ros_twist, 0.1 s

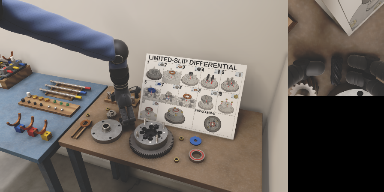R 726 -656 804, 0 0 -100, -99 -13 0, 35, tips 0 -29 158, 15 28 160, -15 28 160. Base. Camera -131 -587 1524, 81 -15 -57, -22 -97 -6

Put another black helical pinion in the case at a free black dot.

twist: {linear: {x: 0.000, y: 0.000, z: 0.000}, angular: {x: 0.00, y: 0.00, z: 0.00}}
gripper: {position: 0.030}
thumb: {thumb_x: 0.000, thumb_y: 0.000, thumb_z: 0.000}
index: {index_x: 0.000, index_y: -0.009, index_z: 0.004}
middle: {middle_x: 0.000, middle_y: -0.009, middle_z: 0.004}
cmd_vel: {linear: {x: 0.000, y: 0.000}, angular: {z: 0.00}}
